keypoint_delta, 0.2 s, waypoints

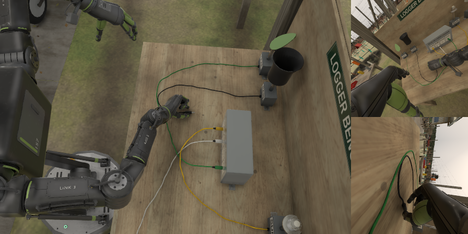R 56 1054 564, 75 66 4, -2 -3 100, 11, tips 15 28 124, 15 66 125, 6 44 74, -10 40 66, -21 39 59. L -191 728 665, 0 100 0, -100 0 -8, 96, tips 15 12 123, 21 -106 124, 4 -106 125, -13 -107 122, -28 -104 102. Base. Camera 1074, 1 89 45, 100 -1 0

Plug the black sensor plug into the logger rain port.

R500513500500500505500500496t500500500i500500500m500500500r500500500l500500500 L500500500501500500501500500 B500500500
